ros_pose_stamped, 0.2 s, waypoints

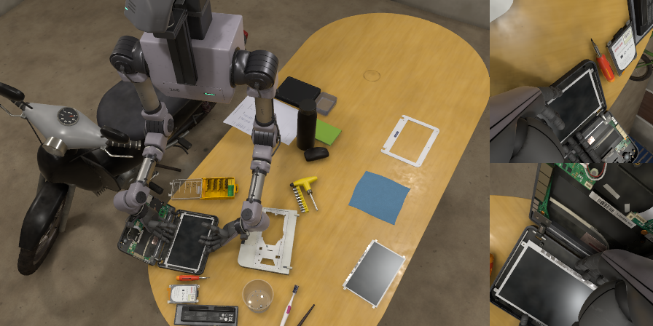R 356 -85 84, 3 95 -30, -3 -30 -95, 96, tips 15 -12 123, 28 125 114, 5 124 123, -18 126 113, -40 102 103. L 349 42 99, 15 -97 20, -26 16 95, 96, tips 15 12 123, 30 -139 102, 5 -99 125, -15 -98 122, -44 -121 88. Base. Camera 1115 486 1695, -57 -18 -80, -23 97 -6
right_pose: {position: {x: 0.3565, y: -0.0851, z: 0.0840}, orientation: {x: -0.806, y: 0.022, z: -0.003, w: 0.592}}
right_gripper: {position: 0.0960}
right_thumb: {thumb_x: 0.0150, thumb_y: -0.0123, thumb_z: 0.1229}
right_index: {index_x: 0.0281, index_y: 0.1249, index_z: 0.1144}
right_middle: {middle_x: 0.0050, middle_y: 0.1239, middle_z: 0.1228}
right_ring: {ring_x: -0.0181, ring_y: 0.1261, ring_z: 0.1135}
right_little: {little_x: -0.0397, little_y: 0.1020, little_z: 0.1032}
left_pose: {position: {x: 0.3495, y: 0.0421, z: 0.0989}, orientation: {x: 0.632, y: -0.026, z: 0.147, w: 0.760}}
left_gripper: {position: 0.0960}
left_thumb: {thumb_x: 0.0150, thumb_y: 0.0123, thumb_z: 0.1229}
left_index: {index_x: 0.0298, index_y: -0.1393, index_z: 0.1020}
left_middle: {middle_x: 0.0050, middle_y: -0.0987, middle_z: 0.1253}
left_ring: {ring_x: -0.0154, ring_y: -0.0983, ring_z: 0.1217}
left_little: {little_x: -0.0439, little_y: -0.1206, little_z: 0.0875}
base: {forward: 0.0000, left: 0.0000, turn_left: 0.000}

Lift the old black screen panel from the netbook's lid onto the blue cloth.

right_pose: {position: {x: 0.3538, y: -0.0775, z: 0.0788}, orientation: {x: -0.788, y: 0.020, z: -0.007, w: 0.615}}
right_thumb: {thumb_x: 0.0150, thumb_y: -0.0120, thumb_z: 0.1231}
right_index: {index_x: 0.0282, index_y: 0.1253, index_z: 0.1141}
right_middle: {middle_x: 0.0050, middle_y: 0.1403, middle_z: 0.1132}
right_ring: {ring_x: -0.0180, ring_y: 0.1296, ring_z: 0.1107}
left_pose: {position: {x: 0.3467, y: 0.0368, z: 0.0951}, orientation: {x: 0.626, y: -0.026, z: 0.148, w: 0.765}}
left_thumb: {thumb_x: 0.0150, thumb_y: 0.0119, thumb_z: 0.1231}
left_index: {index_x: 0.0308, index_y: -0.1443, index_z: 0.0950}
left_middle: {middle_x: 0.0050, middle_y: -0.0982, middle_z: 0.1253}
left_ring: {ring_x: -0.0149, ring_y: -0.0982, ring_z: 0.1218}
left_little: {little_x: -0.0450, little_y: -0.1251, little_z: 0.0819}
base: {forward: 0.0001, left: -0.0002, turn_left: 0.000}
